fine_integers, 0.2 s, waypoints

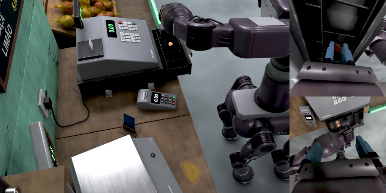R 644 -64 404, 0 -1 -100, 0 -100 1, 94. L 574 -114 71, 0 -2 -100, -99 -13 1, 22. Camera 671 1052 1007, 3 -66 -75, -100 4 -8
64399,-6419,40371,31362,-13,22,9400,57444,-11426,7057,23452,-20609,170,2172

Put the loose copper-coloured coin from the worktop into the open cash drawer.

64382,-6401,40384,31361,-12,25,9400,57628,-11343,6457,23451,-20611,170,21
